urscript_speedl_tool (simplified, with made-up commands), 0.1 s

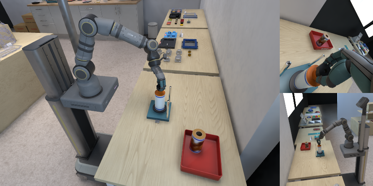R 80 521 693, 1 100 1, 28 1 -96, 32, tips 13 17 104, 19 61 105, 4 62 105. Base. Camera 708, -4 63 78, 100 6 0

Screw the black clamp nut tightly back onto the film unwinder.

speedl(in_tool([0.004, 0.004, 0.010, -0.01, 0.08, 1.93]), a=5)
rq_move(202)
set_thumb([0.000, 0.000, 0.000])
set_index([0.000, 0.000, 0.000])
set_middle([0.000, 0.000, 0.000])
set_base([0.000, 0.000, 0.00])
